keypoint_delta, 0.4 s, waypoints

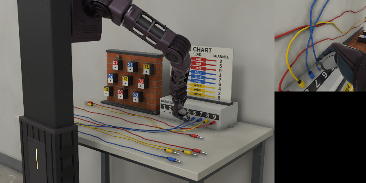R 232 523 1770, 71 66 24, -66 51 55, 0, tips 13 30 105, 15 44 106, 5 36 56, -8 34 50, -18 33 45. Base. Camera 561, 0 22 98, 100 0 0

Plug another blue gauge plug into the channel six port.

R512499511504498498498502503t501512496i501487495m500501499r500501499l500501500 B500500500
